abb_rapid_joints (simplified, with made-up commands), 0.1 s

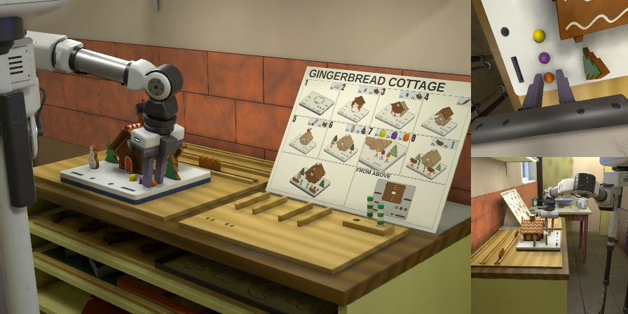R joints -54 109 90 132 81 90 -157, 596 -31 898, 5 23 -97, 98 -18 1, 23. Torso joints 587. Base. Camera -602 -1052 1360, 80 54 -26, 55 -83 -2
MoveAbsJ [-53.6,109.2,90.1,131.8,81.3,89.6,-157.0], v10, fine, tool0;
g_MoveTo 22.6;
Set_torso [587.4];
Set_base [0.0,0.0,0.0];

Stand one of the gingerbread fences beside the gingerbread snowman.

MoveAbsJ [-53.6,110.8,87.0,131.1,77.9,91.2,-156.5], v150, fine, tool0;
g_MoveTo 23.0;
